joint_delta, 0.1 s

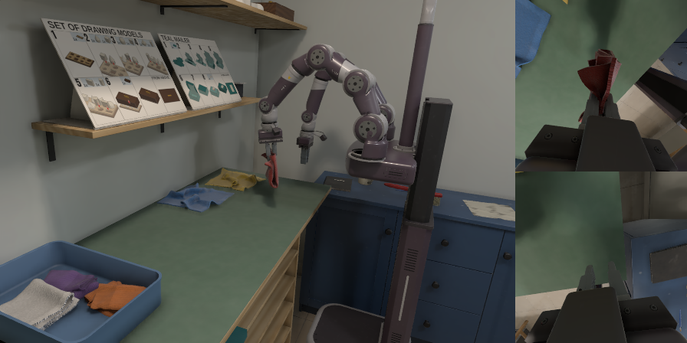R joints 1 35 11 119 0 13 -2, 397 -198 990, 1 0 -100, 2 -100 0, 26. L joints -4 23 25 92 5 46 -63, 439 150 1073, -11 -6 -99, -88 -46 13, 13. Torso joints 831. Base. Camera -75 1515 1463, 37 -88 -29, -91 -40 5

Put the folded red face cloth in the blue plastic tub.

R500500500500499500501500 L517510491483475518422496 B500500500
